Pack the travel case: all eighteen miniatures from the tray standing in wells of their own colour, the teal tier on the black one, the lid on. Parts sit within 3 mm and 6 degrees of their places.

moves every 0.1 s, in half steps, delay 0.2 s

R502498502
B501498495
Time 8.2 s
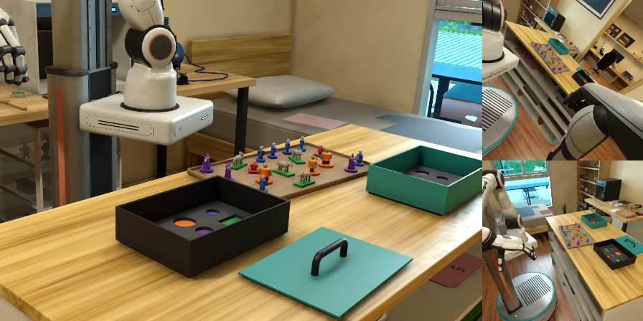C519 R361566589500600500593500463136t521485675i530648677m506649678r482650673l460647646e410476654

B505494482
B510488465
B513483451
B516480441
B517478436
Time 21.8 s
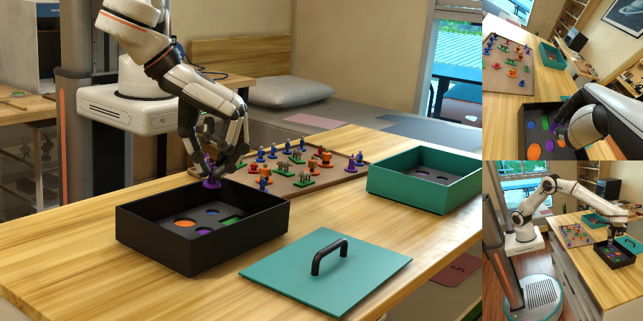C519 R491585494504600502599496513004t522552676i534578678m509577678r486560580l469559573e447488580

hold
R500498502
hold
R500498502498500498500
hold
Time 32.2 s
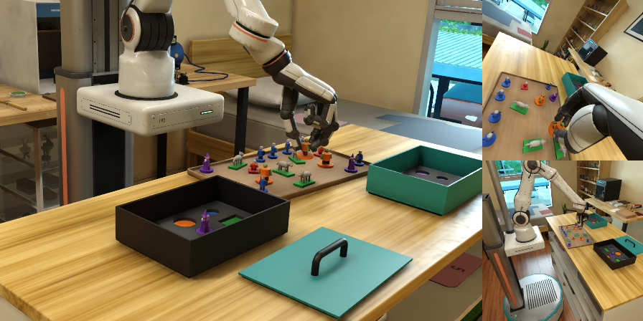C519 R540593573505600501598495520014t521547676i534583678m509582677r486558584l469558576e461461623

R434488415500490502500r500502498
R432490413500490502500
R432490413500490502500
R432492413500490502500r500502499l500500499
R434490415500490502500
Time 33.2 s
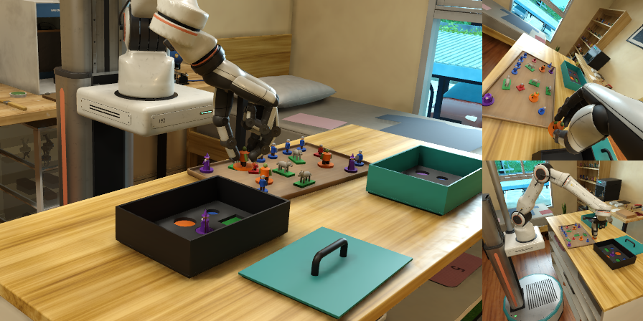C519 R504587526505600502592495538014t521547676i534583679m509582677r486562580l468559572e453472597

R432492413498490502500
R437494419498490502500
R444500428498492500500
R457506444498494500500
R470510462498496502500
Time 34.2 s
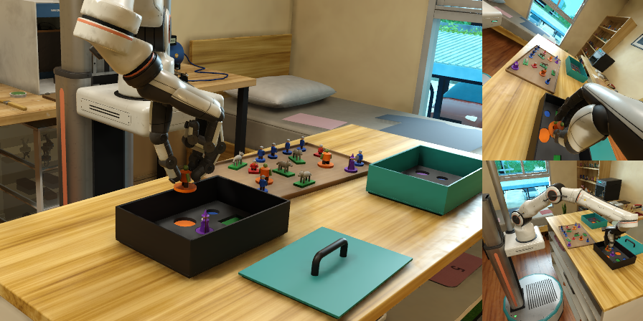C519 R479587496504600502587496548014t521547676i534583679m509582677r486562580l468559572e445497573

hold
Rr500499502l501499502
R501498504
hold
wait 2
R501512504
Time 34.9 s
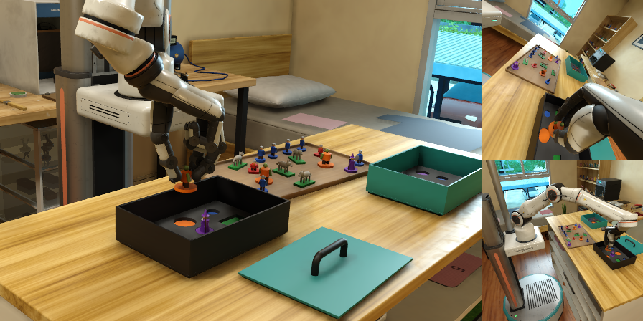C519 R480587496503600502587496548015t522546676i534583679m509582677r486560583l469558575e445497574

R501528506
R501542506
R501550504
R499546504
R498534502
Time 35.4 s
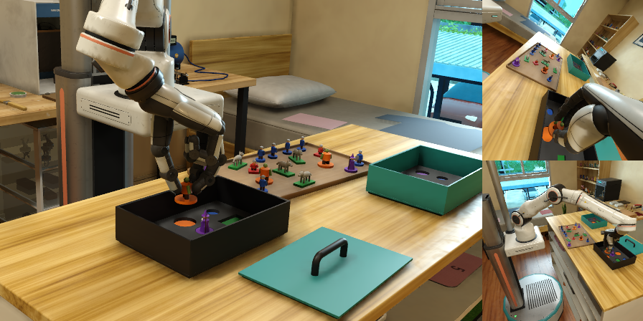C519 R480595496503600502587496548015t522546676i534583679m509582677r486560583l469558575e445498573

R500522502t502507498i499495498
R500514502r499500499l500501499
R501512504t502506499i499496499m500499500
R500512502t502505499l501500500
hold
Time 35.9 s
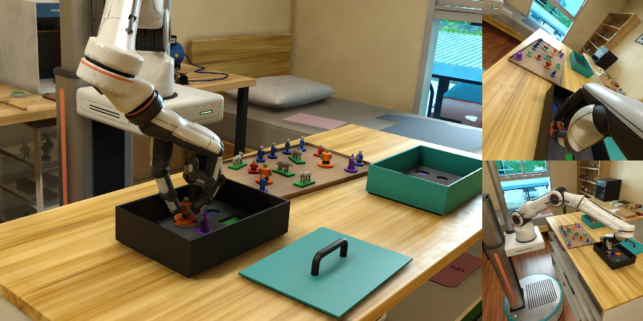C519 R480603496503600502587496548014t522547676i534583678m509582677r486560582l469558574e445502571

Rm500498499r500500501l501500501
R499496504
hold
Rt501504499i500496499m500499500
Rt500501500i500499500
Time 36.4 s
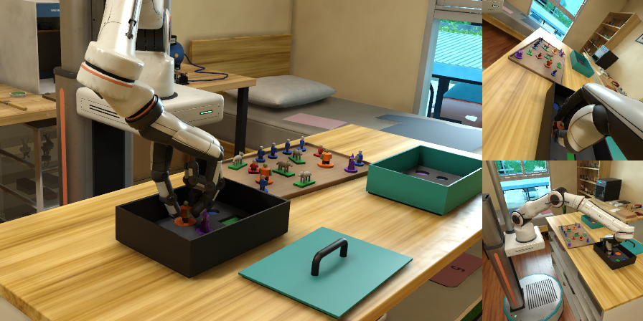C519 R480604497503600502587496548015t522547677i534583679m509582677r485560583l469558575e445503570

R500498502t500499500i500501500m500501500
Rt500499500i499502500m500501500
Rt500498500i499502500m500503500
Rt500498500i500503500m500503500
Rt500495500i500506500m500507500r500499501l500499501
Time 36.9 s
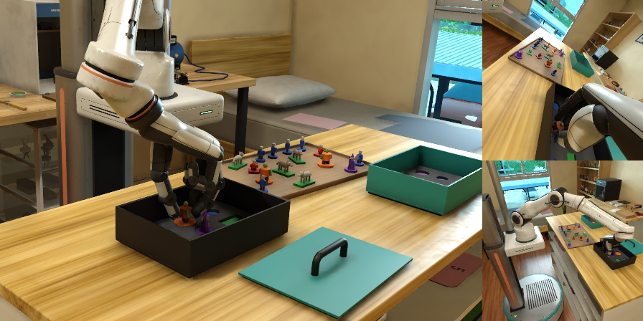C519 R480604496503600502587496548018t522545677i533585679m509583678r485560583l469558575e445503570

Rt500497500i500507499m500506500r500497504l501498505
Rt500499500i500504499m500505500r500498506l501498506
Rr500499506l501499505
R500494502r500500506l501500505
R500480502r500500503l500500503
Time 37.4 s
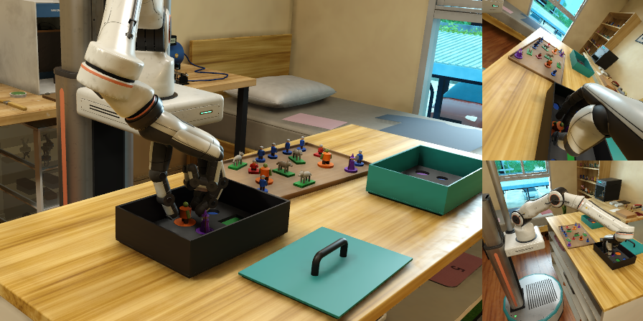C519 R480604496503600502587496548029t522541677i533591678m509591678r486557588l470556580e445503570

R501464504r500500503
R504454510l500500501
R509450521l501500501
R521460543500502500500
R532472564
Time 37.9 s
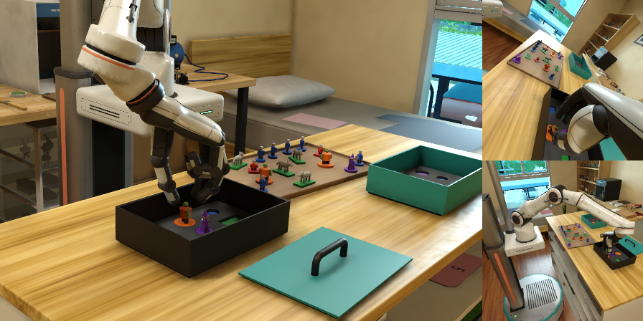C519 R481597497503600502587496548028t522542677i533591678m509591678r486557593l469556584e445499572

R543482580502502500500
R548486590502504500500
R549492594500504500500
R549494594500504500500
R549496594502504500500
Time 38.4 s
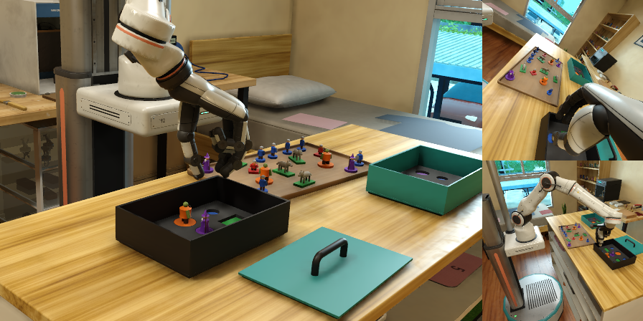C519 R491591517503600501589497546028t522542677i533591678m509591678r486557593l470556585e449482585

R549496596502504498500
R547498592502504498500
R547498594
R549498592502504500500
R549496594502504498500
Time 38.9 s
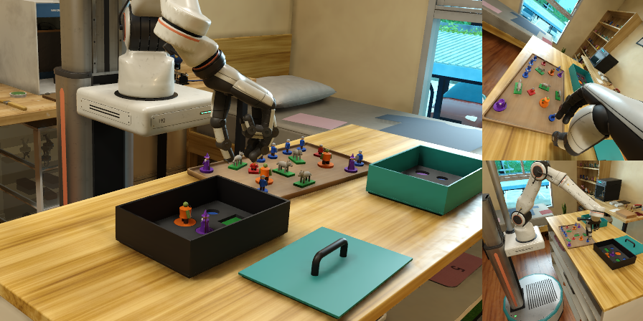C519 R505591542503600501591497542028t522542677i533591678m509591678r486557594l470556585e453469602

R549496592502504498500
R546498588502504498500
R548498590502504498500
R549498594500504498500
R549498594500504498500
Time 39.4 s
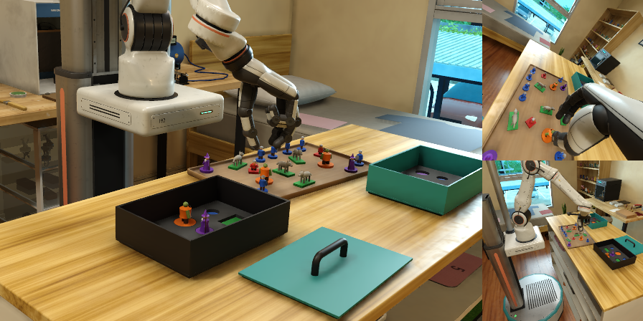C519 R519591567503600501592497539028t522542677i533591678m509591678r486557594l470556585e455461617

R549498592502504498500
R549500592
R548502588502504498500
R543504580
R537506569501502496500
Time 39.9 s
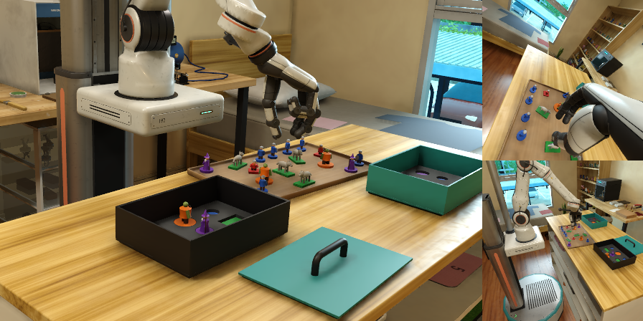C519 R533591592502600501593497535028t522542677i533591678m509591678r486557594l470556585e455457631

R526510549501502496500
R514512528
R508508511
hold
hold
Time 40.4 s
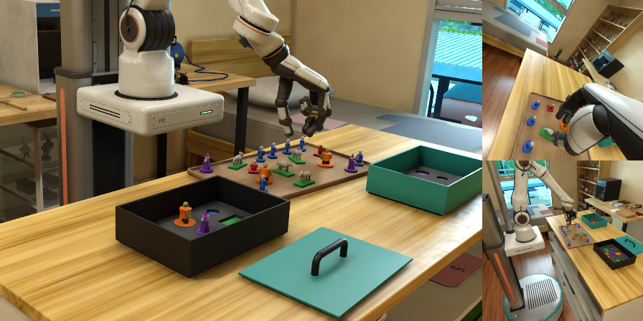C519 R541594606503600501594497534028t522542677i533591678m509591678r486557594l470556585e455456636

hold
hold
hold
R498500498
hold
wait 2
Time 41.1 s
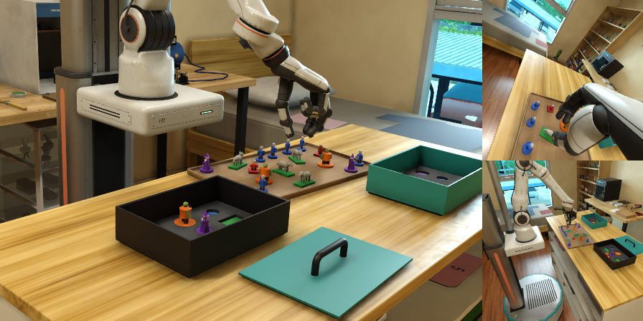C519 R541594606504600501594496533028t522542677i533591678m509591678r486557594l470556585e456456636

R500514498
R501532496
R502544498
R500546498
R498540500
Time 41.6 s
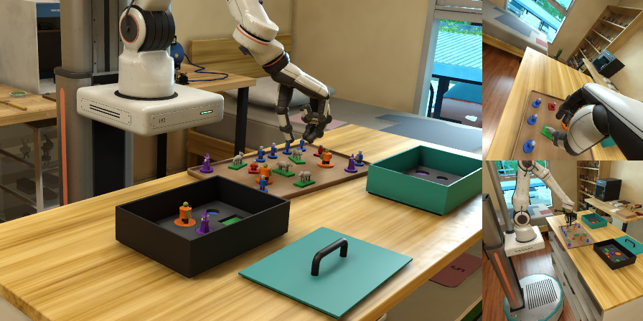C519 R542599605504600502594496534028t522542677i533591678m509591678r486557594l470556585e459457633

R498526500
R498510500
hold
hold
Rt500503500i500497500m500498500
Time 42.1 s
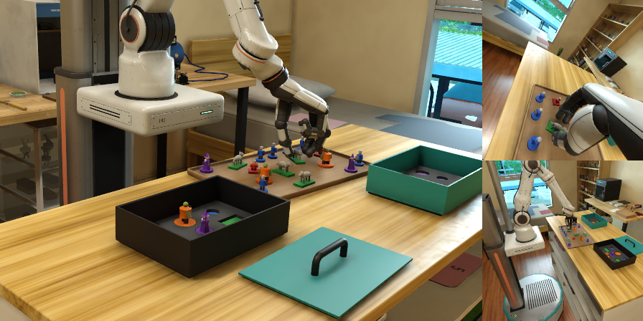C519 R542607605504600501594496534028t522542677i533591678m509591678r486557594l470556585e465460628

Rt500505500i500495500m500496500
Rt500505500i500495500m500496500
Rt500505500i500494500m500495500
Rt499505500i500495500m500496500
Rt499505500i500494500m500495500
Rt500505500i500494500m500495500
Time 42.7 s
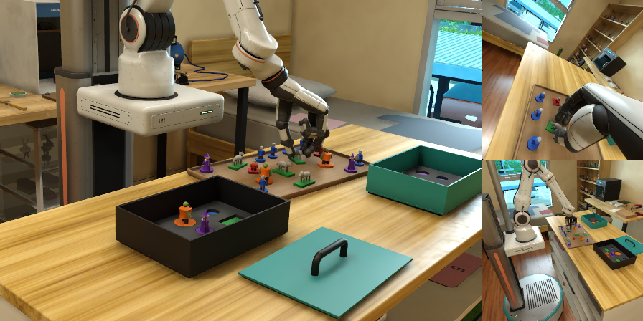C519 R542607605504600501594496533016t522548677i533585678m509586678r486557594l470556585e465460628

Rt500505500i500494500m500495500
Rt500502499i500498499m499500500
Rt501506498i499498499m500499499r500500498l500500498
R498498500t501509497i499497498m500498498r500500496l501500496
R498482500r500500496
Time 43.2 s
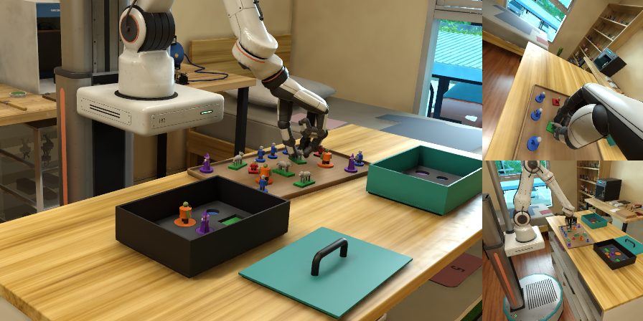C519 R542607605504600501594496533009t521550677i534580679m509582678r486557593l470556585e465460628

R498462498i499495498m500496498r500500496l501501496
R494452487500504500500r500500496l501501496
R488450472500508500500r500501496
R477458445500516500500t501508498r500501496l500501497
R469468420500524500500m499496499r500501496l500501497
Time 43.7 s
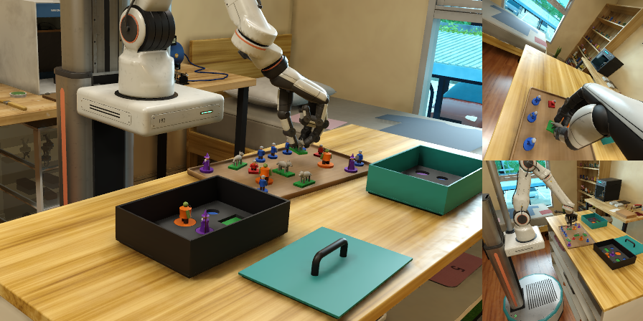C519 R541599603504600501595496531008t521552677i534580678m509582677r486557587l470557578e460458632

R463480407500526502500
R462484399500528502500r500501496l500501497
R460488399500530502500
R460490399498530502500
R460490399498530502500r499502498l500501499
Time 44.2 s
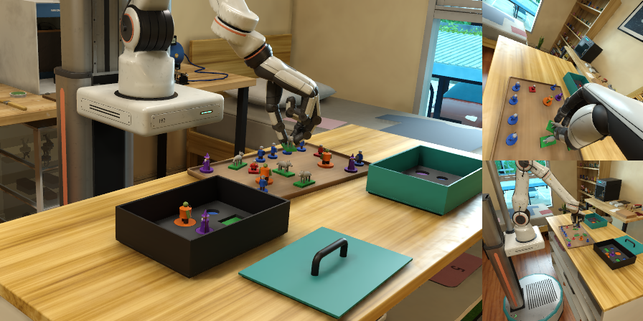C519 R532592580505600501600495509008t521552677i534580678m509582678r486559581l469558574e454457631

R462490397498530500500
R462490399496530501500
R462490399496530503500
R460490399498530502500
R460490399498530502500
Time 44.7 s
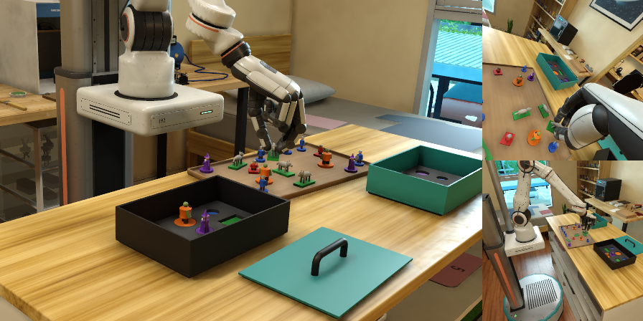C519 R521589552505600500598495480008t521552677i534580678m509582678r486560579l469560572e452458625

R462490399498530500500
R462488397496530501500
R462492401496530503500
R462492401498530502500
R465496406498528500500
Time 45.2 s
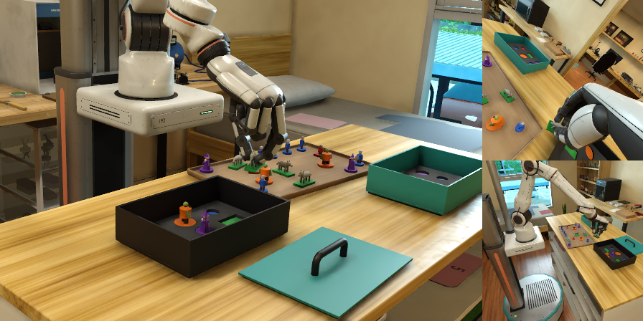C519 R510586524504600499589496454008t521552677i534580678m509582678r486560579l469560572e451461616

R469502420496524501500
R479508445496518501500
R486512464496512501500
R496508484
R500502498
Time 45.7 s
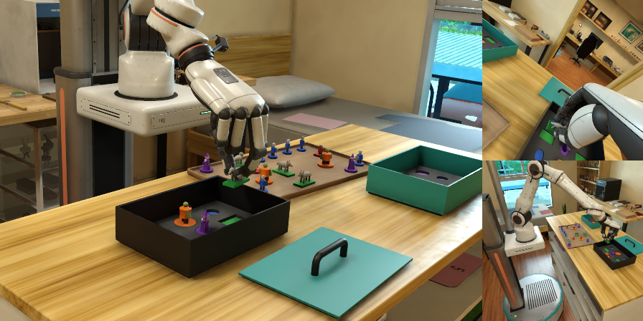C519 R502587503504600498576496436008t521552677i534580678m509582678r486560579l469560572e451466606

hold
hold
hold
hold
R499498504
hold
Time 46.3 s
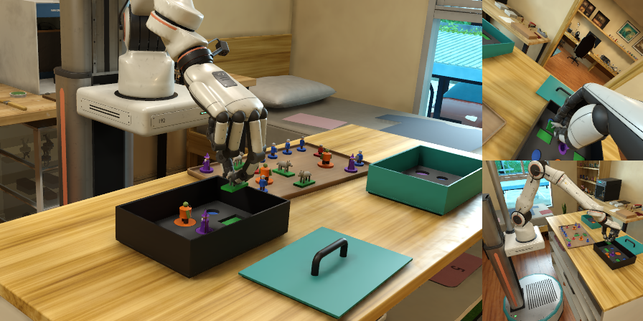C519 R502588502503600497576496435008t521552677i534580678m509582678r486560579l469560572e451467604

hold
hold
R498502502499502496500
R496508503498506490500
R492518503498510486500
R492526503498510484500
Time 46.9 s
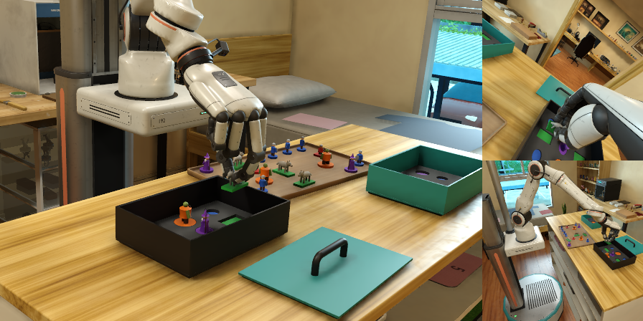C519 R502588502504600497575495434008t521552677i534580678m509582678r486560579l469560572e451467605

R494542503496508488500
R496552503497504494500
R498548502
R498534502
R498518502
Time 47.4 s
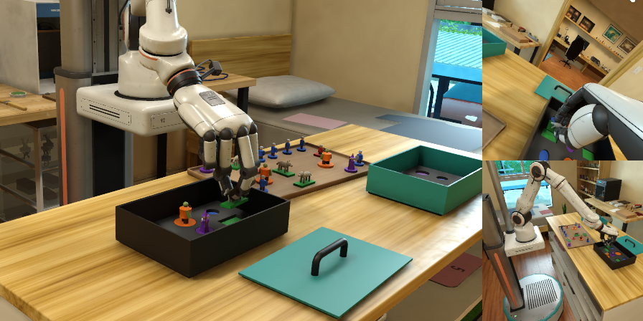C519 R501598502514599494569485429008t521552677i534580678m509582678r486560579l469560572e450469600

R498510502
R498504502
hold
R496498503
R494498501
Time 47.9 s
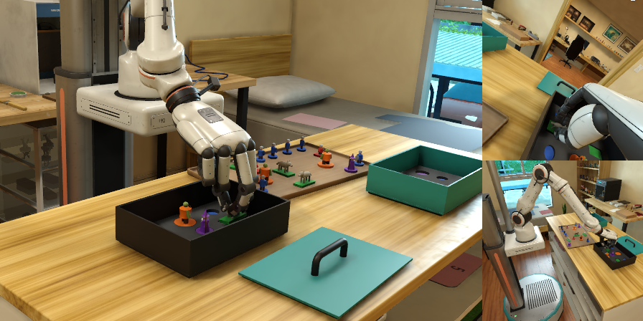C519 R501604502515599494569485429008t521552677i534580678m509582678r486560579l469560572e451472597

R498502500501500504500
R502504502504500510500
R508504501504500516500
R510502500503500518500
R506500501502500512500
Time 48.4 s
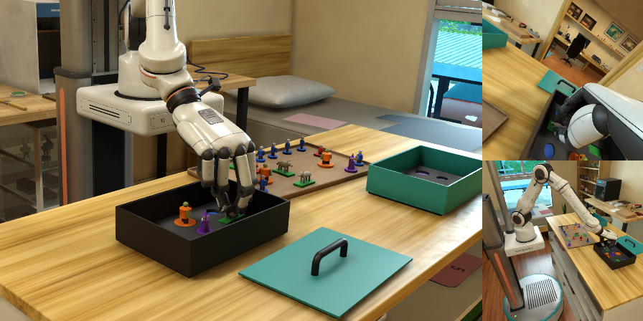C519 R500605502511599495570488429008t521552677i534580678m509582678r486560579l469560572e451472597

R502498502
hold
hold
Rt500504499i500498500m500498499
Rt500501500i500499500m500499500
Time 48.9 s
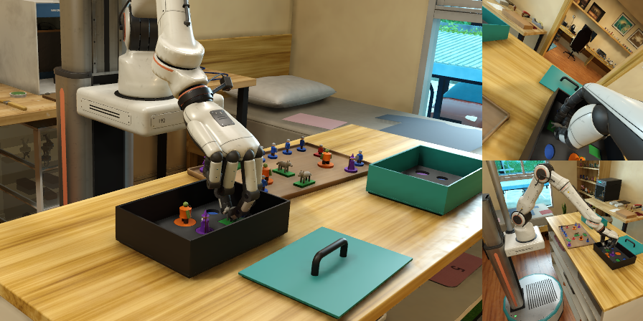C519 R501605502503600497570496429008t521552677i534580678m509582678r486560579l469560572e454472597

Rt500499500i500501500m500501500
Rt500498500i500502500m500502500
Rt500498500i500503500m500503500
Rt500497500i500503500m500503500
Rt500495500i500506500m500505500r500500504l501497503
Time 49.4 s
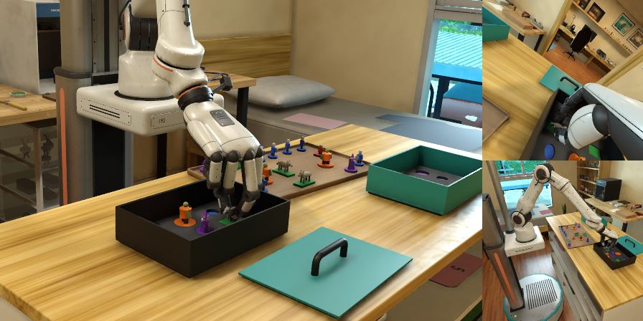C519 R501605502503600497570496429012t521550677i534582678m509583678r486560579l469560572e454472597

Rr500498505l500498504
Rr500498510l501497508
Rl500500505
Rl501500503
Rr500500503l501500502
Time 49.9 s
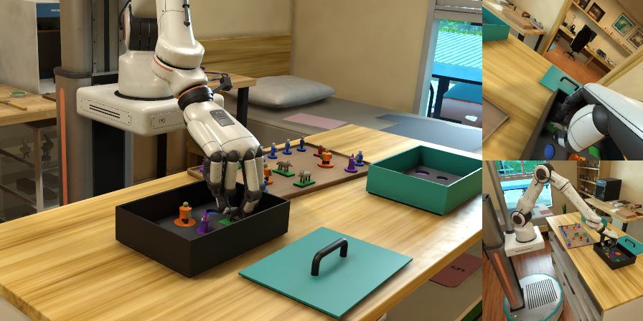C519 R501605502503600497570496429023t521545677i534588678m509589678r486558587l469556579e454472597

R500490502r500500503l501500502
R500474502l500500502
R498456502r500499502l500500502
R499442506
R505442517500494500500r500499501
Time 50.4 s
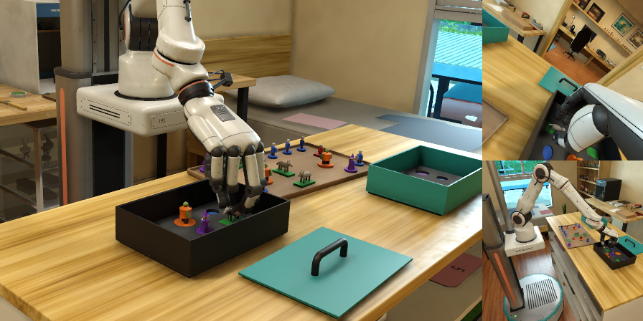C519 R501602502503600497570496429023t521544677i534588678m509589678r486558592l469557582e453471598

R512456539500486500500l501499501
R518472562500478500500
R524486577502470500500
R528494587502466500500
R528498591502464500500
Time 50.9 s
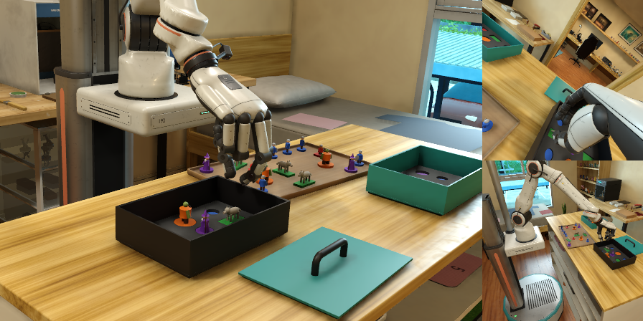C519 R505590512503600496579495439023t521544677i534588678m509589678r486557594l470555584e451465608

R529500593502464500500
R529500593502466500500
R528502587502468500500
R524506577502470500500
R517512558504478499500
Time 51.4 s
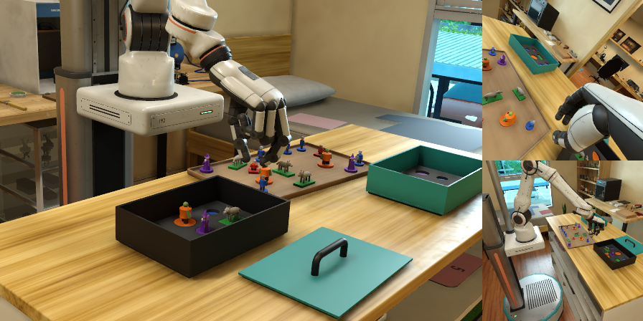C519 R513590536504600497594496467023t521544677i534588678m509589678r486557594l470555584e451461617

R512518537504486499500
R505518519502492500500
R501510508
hold
hold
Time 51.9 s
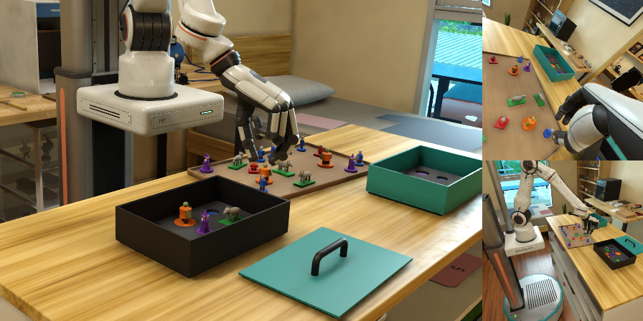C519 R517594547504600499598496482023t521544677i534588678m509589678r486557594l470555584e452460619

hold
R498498500
hold
R498498500
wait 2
R498514498
R496532499
R498544500
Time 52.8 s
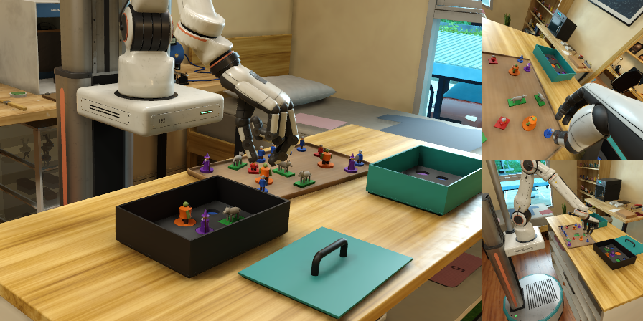C519 R517594547504600499598496481023t521544677i534588678m509589678r486557594l470555584e452460619

R498546502
R498538502
R498526500
R498512500
hold
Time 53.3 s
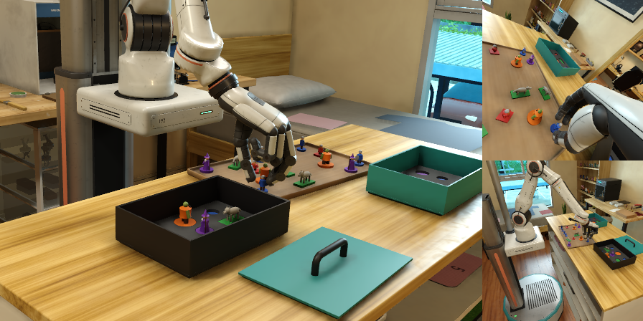C519 R516605547504600499598496481023t521544677i534588678m509589678r486557594l470555584e455464611

hold
Rt501505500i500496500m500497500
Rt501507500i500493500m500495500
Rm500495500
Rt500506500i500493500m500495500
Rt500506500i500493500m500495500
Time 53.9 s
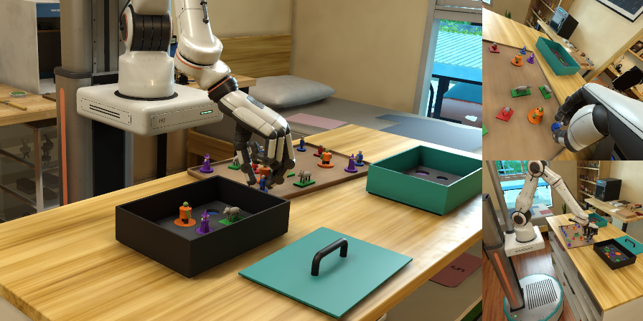C519 R516606547504600499598496481016t521548677i534585679m509586678r486557594l470555584e456465610

Rt500506500i500493500m500495500
Rt500501499i499497499m500495500
Rm500494500
Rt501507498i499495498m500499499r500500499
Rt501511497i499494498m500499498r500500496l501501497
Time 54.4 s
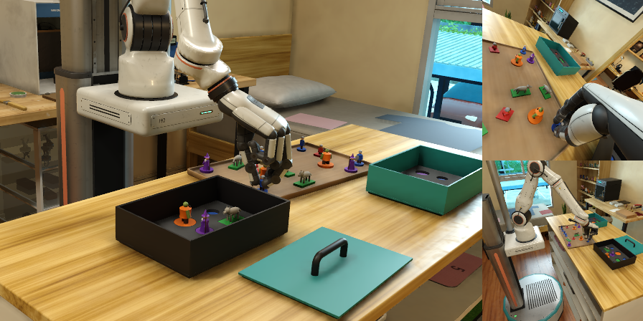C519 R516606547504600499598496481003t521554678i534577679m509579678r486557594l470555584e456465610

R498496502t501510498m500501499l501501496
R498482502i499495499m500498499r500500496
R498464498500498500500r500500496l500501497
R492446489500496500500t500506498r500500496l500501497
R486438478500492500500
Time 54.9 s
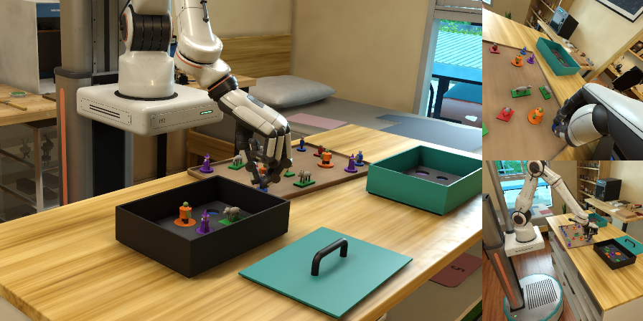C519 R516605547504600499598496481001t521556677i534576679m509580678r486557590l470556581e455464611

R473444460502482500500t501507498m500496498r500501496l500501497
R460458437502474500500t501508498m500495498l500501497
R448470423502470500500i498495498r500501496l500501497
R445478419502468500500t501509497m500496498r500501497l500501497
R444480416500468500500
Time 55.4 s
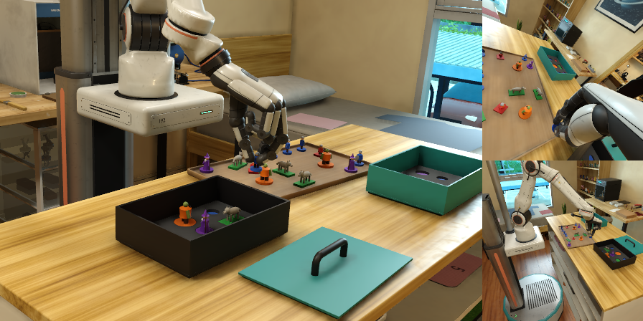C519 R511591538504600499600496494000t521556677i534575679m509579678r486558584l469558576e451463612

R444482416500468502500r499502498
R448488427500470502500
R456496438500474500500
R469506456500482500500i499494498r500502499
R484514476500490502500
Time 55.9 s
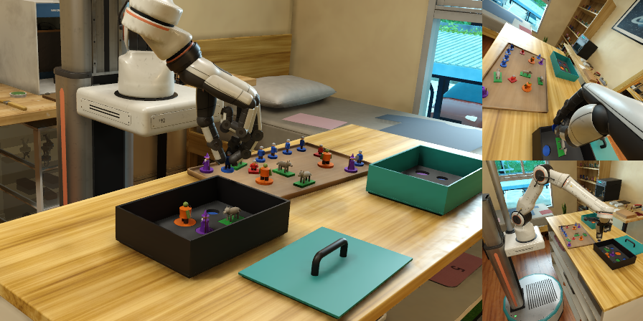C519 R496585516504600501597496524000t521556677i534575679m509579678r486559581l469559573e449475593

R495510491
Rt501506499i498496499m500498499
Rr500499501l501499501
Rr500499502l501499502
Rt501507498
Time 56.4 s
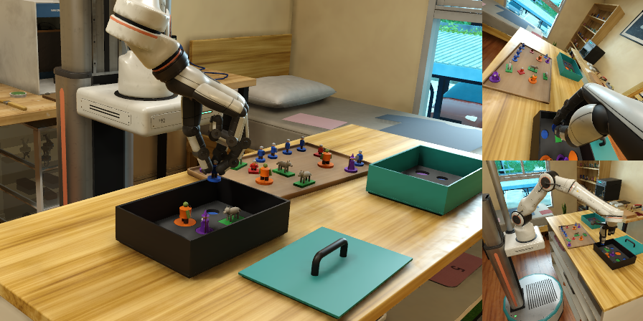C519 R491587509504600502594496533000t521556677i534575679m509579678r486561580l469559573e448482585

hold
R501498504
hold
hold
hold
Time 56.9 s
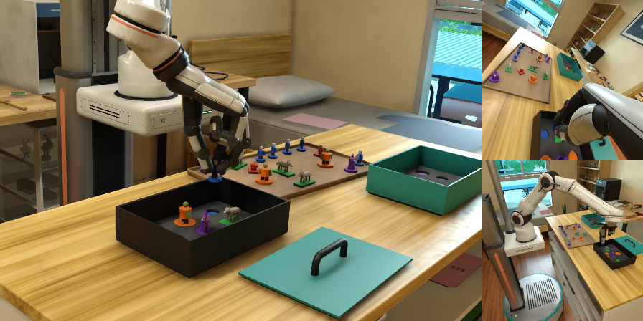C519 R491587509504600502594496533000t521556677i534575679m509580678r486560582l469558575e448481586

R499512504
R497528507
R497544507
R499552504
R498546502
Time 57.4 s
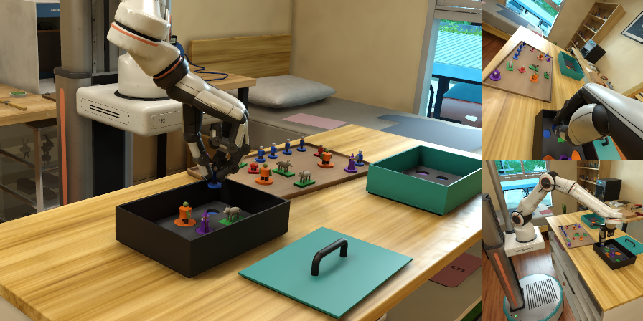C519 R491592510504600502594496533000t521556677i534575679m509580678r486560582l469558575e448482585

R498536502i499495498m500496499r500500501
R499524504t501508498i499494498r499500500
R501516504t501507498i499495498r500500499l501500499
R500510502t501506498m500497498r500500499l501500500
R500510502
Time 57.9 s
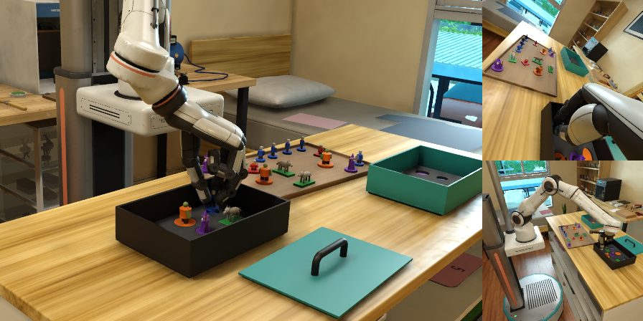C519 R491603510504600502594496533000t521556677i534575679m509580678r486560582l469558575e448487581

R498506502i499496499r500500501
Rt501507498l500500501
hold
hold
Rt500503499i499498499m500499499
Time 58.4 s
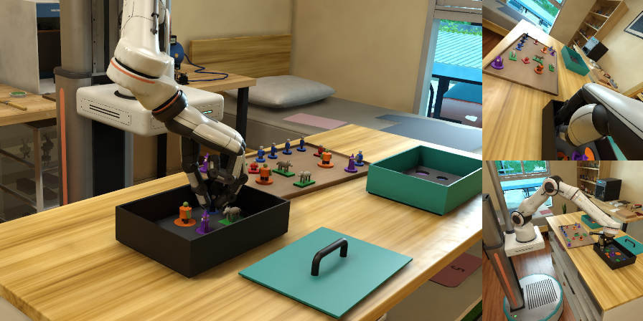C519 R491605510504600502594496533000t521556677i535575679m509580678r486560583l469558575e449488580

Rt500499500i500501500m500499500
Rm500501500
Rt500498500i500502500m500502500
Rt500498500i500502500m500503500
Rt500497500i500503500m500503500
